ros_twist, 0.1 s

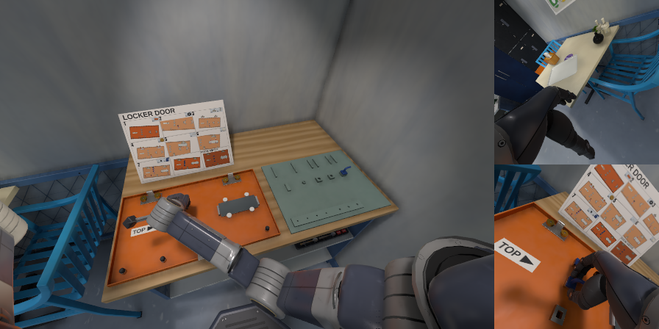R 487 169 35, 1 1 -100, 99 10 1, 23, tips 15 27 124, 23 64 125, 6 66 125, -10 40 66, -21 39 60. L 109 605 222, 0 0 -100, -43 -90 0, 96, tips 15 12 123, 21 -106 124, 4 -106 125, -13 -107 122, -28 -104 102. Base. Camera 108 -14 668, 67 -13 -73, -19 -98 0

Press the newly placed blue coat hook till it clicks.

right_twist: {linear: {x: 0.008, y: -0.013, z: 0.142}, angular: {x: 0.00, y: 0.00, z: 0.00}}
right_gripper: {position: 0.046}
right_thumb: {thumb_x: -0.002, thumb_y: 0.014, thumb_z: 0.007}
right_index: {index_x: -0.001, index_y: -0.012, index_z: 0.000}
right_middle: {middle_x: 0.000, middle_y: -0.016, middle_z: 0.001}
right_ring: {ring_x: 0.000, ring_y: 0.000, ring_z: 0.000}
right_little: {little_x: 0.000, little_y: 0.000, little_z: 0.000}
left_twist: {linear: {x: 0.007, y: 0.000, z: -0.001}, angular: {x: 0.00, y: 0.00, z: 0.00}}
left_gripper: {position: 0.096}
left_thumb: {thumb_x: 0.000, thumb_y: 0.000, thumb_z: 0.000}
left_index: {index_x: 0.000, index_y: 0.000, index_z: 0.000}
left_middle: {middle_x: 0.000, middle_y: 0.000, middle_z: 0.000}
left_ring: {ring_x: 0.000, ring_y: 0.000, ring_z: 0.000}
left_little: {little_x: 0.000, little_y: 0.000, little_z: 0.000}
cmd_vel: {linear: {x: 0.000, y: 0.000}, angular: {z: 0.00}}
